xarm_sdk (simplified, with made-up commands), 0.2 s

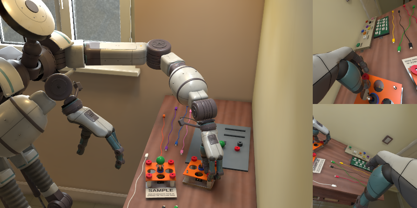R 618 -331 319, 0 0 -100, 100 0 0, 119, tips 21 -14 152, 30 130 154, 6 130 155. L 876 52 73, 1 -1 -100, -71 71 -1, 23, tips 22 -38 153, 34 -82 155, 9 -80 154. Base. Camera 1216 -1279 1059, -35 82 -45, 92 40 1
right.set_servo_cartesian([618.0, -330.6, 318.6, 180.0, 0.0, 90.0])
right.set_gripper_position(850)
right.move_thumb(21.3, -13.6, 151.9)
right.move_index(30.0, 129.6, 153.6)
right.move_middle(5.7, 130.3, 154.5)
left.set_servo_cartesian([875.9, 52.0, 73.4, -179.4, 0.0, -135.1])
left.set_gripper_position(163)
left.move_thumb(22.3, -37.7, 153.0)
left.move_index(34.1, -82.0, 154.5)
left.move_middle(8.9, -79.7, 153.6)
base.move(0.0, 0.0, 0.0)

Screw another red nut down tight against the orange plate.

right.set_servo_cartesian([618.0, -330.9, 319.0, 180.0, 0.0, 90.0])
left.set_servo_cartesian([875.0, 51.4, 73.0, -179.5, -0.1, -119.3])
left.set_gripper_position(177)
left.move_thumb(22.9, -36.2, 152.5)
left.move_index(34.0, -81.6, 154.5)
left.move_middle(8.8, -81.5, 153.2)
